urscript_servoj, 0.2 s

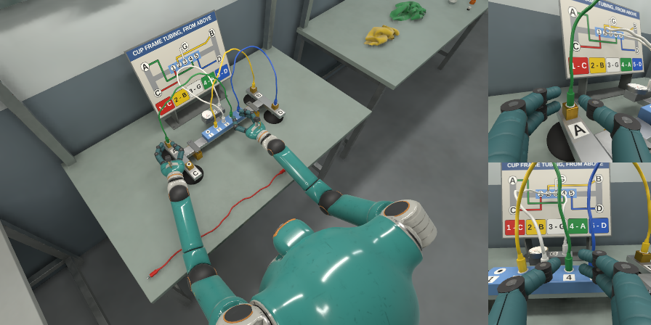R joints 41 7 -2 72 7 -15 91, 737 -149 126, 98 19 -4, 19 -98 3, 24, tips 0 -21 145, 12 20 147, -12 20 146. L joints 41 12 -3 71 14 -13 90, 740 178 124, 98 -20 -4, -20 -98 -1, 24, tips 0 21 146, 12 -20 147, -12 -20 147. Torso joints 481. Base. Camera 28 246 1040, 45 -27 -85, -50 -86 1
servoj([0.7191, 0.1202, -0.0335, 1.2484, 0.1179, -0.2542, 1.5849]) # right
rq_move(207) # right
set_thumb([0.000, -0.021, 0.145]) # right
set_index([0.012, 0.020, 0.147]) # right
set_middle([-0.012, 0.020, 0.146]) # right
servoj([0.7138, 0.2050, -0.0609, 1.2332, 0.2518, -0.2250, 1.5634]) # left
rq_move(207) # left
set_thumb([0.000, 0.021, 0.146]) # left
set_index([0.012, -0.020, 0.147]) # left
set_middle([-0.012, -0.020, 0.147]) # left
set_torso([0.481])
set_base([0.000, 0.000, 0.0000])

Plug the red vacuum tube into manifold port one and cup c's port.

servoj([0.7298, 0.1892, -0.1043, 1.2778, 0.1409, -0.3455, 1.6489]) # right
servoj([0.7199, 0.2050, -0.0567, 1.2506, 0.2399, -0.2908, 1.5602]) # left
set_middle([-0.012, -0.019, 0.147]) # left
